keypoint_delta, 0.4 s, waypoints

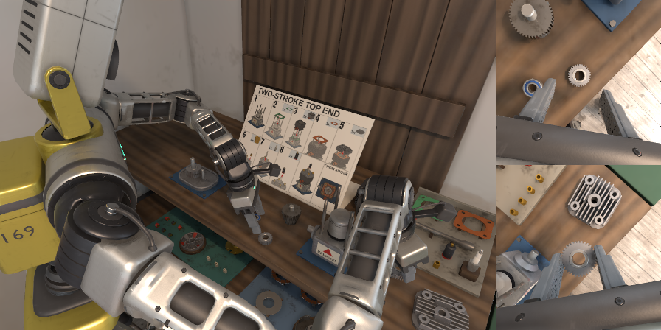R 289 526 414, 35 93 9, 24 0 -97, 42. L 18 607 627, 31 95 -5, -16 0 -99, 60. Base. Camera 679, -1 57 82, 100 1 0

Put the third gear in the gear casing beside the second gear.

R500500500502500491497500510 L513535496499499499502499499
